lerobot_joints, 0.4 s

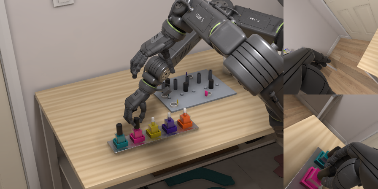R joints 101 19 -123 85 87 -29 27, 584 3 84, 0 -2 -100, 70 72 -2, 13, tips 12 27 104, 20 53 105, 5 52 105, -9 35 47, -18 35 43. L joints 166 45 -132 117 105 -81 78, 433 217 412, 0 0 -100, -93 -38 0, 81, tips 13 10 103, 18 -89 104, 3 -90 105, -11 -90 102, -24 -88 86. Torso joints 686. Base. Camera 35 1256 993, 33 -80 -51, -93 -36 -4
{"right_j1.pos": 101.4, "right_j2.pos": 18.6, "right_j3.pos": -122.6, "right_j4.pos": 84.8, "right_j5.pos": 86.9, "right_j6.pos": -28.8, "right_j7.pos": 26.7, "right_grip.pos": 16, "right_thumb_x.pos": 11.8, "right_thumb_y.pos": 26.8, "right_thumb_z.pos": 104.3, "right_index_x.pos": 20.3, "right_index_y.pos": 53.2, "right_index_z.pos": 105.4, "right_middle_x.pos": 4.5, "right_middle_y.pos": 52.0, "right_middle_z.pos": 104.8, "right_ring_x.pos": -8.7, "right_ring_y.pos": 35.2, "right_ring_z.pos": 47.3, "right_little_x.pos": -18.3, "right_little_y.pos": 34.9, "right_little_z.pos": 42.5, "left_j1.pos": 166.4, "left_j2.pos": 44.8, "left_j3.pos": -131.7, "left_j4.pos": 117.3, "left_j5.pos": 104.7, "left_j6.pos": -80.9, "left_j7.pos": 77.8, "left_grip.pos": 100, "left_thumb_x.pos": 12.7, "left_thumb_y.pos": 10.3, "left_thumb_z.pos": 103.3, "left_index_x.pos": 17.7, "left_index_y.pos": -89.0, "left_index_z.pos": 104.2, "left_middle_x.pos": 3.3, "left_middle_y.pos": -89.5, "left_middle_z.pos": 105.2, "left_ring_x.pos": -10.5, "left_ring_y.pos": -90.1, "left_ring_z.pos": 102.1, "left_little_x.pos": -23.7, "left_little_y.pos": -87.9, "left_little_z.pos": 85.7, "t1.pos": 685.5, "forward.pos": 0.0, "left.pos": 0.0, "turn_left.pos": 0.0}

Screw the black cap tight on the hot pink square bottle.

{"right_j1.pos": 99.9, "right_j2.pos": 9.3, "right_j3.pos": -119.1, "right_j4.pos": 86.4, "right_j5.pos": 61.4, "right_j6.pos": -64.4, "right_j7.pos": 100.7, "right_grip.pos": 0, "right_thumb_x.pos": 14.2, "right_thumb_y.pos": 41.3, "right_thumb_z.pos": 99.3, "right_index_x.pos": 18.7, "right_index_y.pos": 45.1, "right_index_z.pos": 103.1, "right_middle_x.pos": 4.4, "right_middle_y.pos": 45.3, "right_middle_z.pos": 101.9, "right_ring_x.pos": -8.9, "right_ring_y.pos": 35.2, "right_ring_z.pos": 47.4, "right_little_x.pos": -17.8, "right_little_y.pos": 34.2, "right_little_z.pos": 43.1, "left_j1.pos": 166.3, "left_j2.pos": 44.8, "left_j3.pos": -131.8, "left_j4.pos": 117.2, "left_j5.pos": 104.7, "left_j6.pos": -80.9, "left_j7.pos": 77.8, "left_grip.pos": 100, "left_thumb_x.pos": 12.7, "left_thumb_y.pos": 10.3, "left_thumb_z.pos": 103.3, "left_index_x.pos": 17.7, "left_index_y.pos": -89.0, "left_index_z.pos": 104.3, "left_middle_x.pos": 3.3, "left_middle_y.pos": -89.5, "left_middle_z.pos": 105.2, "left_ring_x.pos": -10.5, "left_ring_y.pos": -90.1, "left_ring_z.pos": 102.1, "left_little_x.pos": -23.7, "left_little_y.pos": -87.9, "left_little_z.pos": 85.7, "t1.pos": 685.6, "forward.pos": 0.1, "left.pos": 0.0, "turn_left.pos": 0.0}
